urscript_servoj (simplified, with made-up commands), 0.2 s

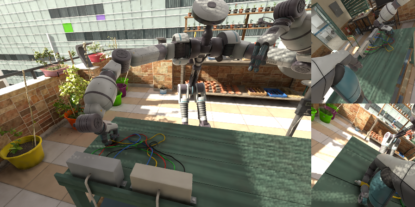R joints 116 61 -124 55 -59 101 15, 597 -694 -1, 0 0 -100, -89 46 1, 0, tips 24 46 132, 27 70 135, 9 54 82. L joints 101 42 -44 121 87 -92 18, 588 73 392, 0 1 -100, -58 82 1, 119, tips 22 14 152, 30 -130 154, 6 -130 154. Torso joints 467. Base. Camera 1233 -474 568, -88 6 -47, 9 100 -4
right: servoj([2.0267, 1.0695, -2.1631, 0.9583, -1.0356, 1.7551, 0.2557])
right: rq_move(255)
right: set_thumb([0.024, 0.046, 0.132])
right: set_index([0.027, 0.070, 0.135])
right: set_middle([0.009, 0.054, 0.082])
left: servoj([1.7561, 0.7353, -0.7706, 2.1063, 1.5196, -1.6086, 0.3189])
left: rq_move(0)
left: set_thumb([0.022, 0.014, 0.152])
left: set_index([0.030, -0.130, 0.154])
left: set_middle([0.006, -0.130, 0.154])
set_torso([0.467])
set_base([0.000, 0.000, 0.0000])

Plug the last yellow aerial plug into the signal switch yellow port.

right: servoj([2.0351, 1.0739, -2.1618, 0.9648, -1.0390, 1.7611, 0.2599])
right: rq_move(254)
right: set_thumb([0.028, 0.067, 0.119])
right: set_index([0.032, 0.048, 0.121])
right: set_middle([0.009, 0.054, 0.080])
set_base([0.000, 0.000, 0.0004])
